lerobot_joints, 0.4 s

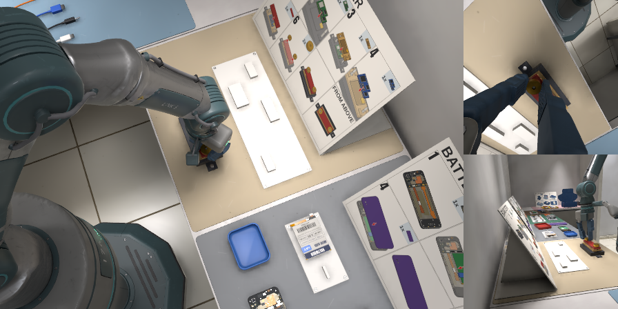R joints -7 33 119 12 30 -33, 476 82 54, -6 9 -99, -50 86 11, 24. Torso joints 193. Camera 380 -287 1033, 14 30 -94, 88 -47 -2
{"j1.pos": -7.2, "j2.pos": 33.4, "j3.pos": 119.5, "j4.pos": 11.6, "j5.pos": 30.3, "j6.pos": -33.1, "grip.pos": 26, "t1.pos": 193.5}

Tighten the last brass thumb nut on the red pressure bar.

{"j1.pos": -6.9, "j2.pos": 32.3, "j3.pos": 121.9, "j4.pos": 15.0, "j5.pos": 23.2, "j6.pos": 14.7, "grip.pos": 17, "t1.pos": 193.4}
